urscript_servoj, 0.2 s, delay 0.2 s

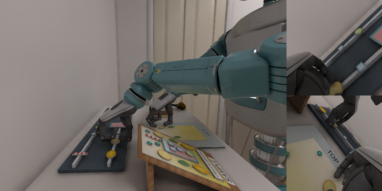R joints 57 17 -74 106 17 -82 62, 472 14 9, 1 1 -100, 96 28 2, 15, tips 17 26 107, 18 68 108, 6 44 67. L joints 70 29 -74 82 34 -65 58, 625 148 16, 0 0 -100, -100 1 0, 13, tips 17 -27 106, 18 -65 108, 6 -43 74. Torso joints 266. Base. Camera 554 576 234, -3 -98 -17, -100 3 -1
servoj([0.9865, 0.2889, -1.2974, 1.8436, 0.3024, -1.4397, 1.0821]) # right
rq_move(214) # right
set_thumb([0.017, 0.026, 0.107]) # right
set_index([0.018, 0.068, 0.108]) # right
set_middle([0.006, 0.044, 0.067]) # right
servoj([1.2260, 0.5042, -1.2993, 1.4352, 0.5996, -1.1306, 1.0067]) # left
rq_move(221) # left
set_thumb([0.017, -0.027, 0.106]) # left
set_index([0.018, -0.065, 0.108]) # left
set_middle([0.006, -0.043, 0.074]) # left
set_torso([0.266])
set_base([0.000, 0.000, 0.0000])

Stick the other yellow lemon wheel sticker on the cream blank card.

servoj([0.9815, 0.2771, -1.3049, 1.7979, 0.2536, -1.3854, 1.0826]) # right
set_middle([0.006, 0.044, 0.073]) # right
servoj([1.2290, 0.5035, -1.2977, 1.4368, 0.6028, -1.1349, 1.0056]) # left
rq_move(232) # left
set_thumb([0.017, -0.029, 0.105]) # left
set_index([0.018, -0.062, 0.106]) # left
set_middle([0.006, -0.043, 0.071]) # left
set_base([0.000, 0.000, -0.0001])
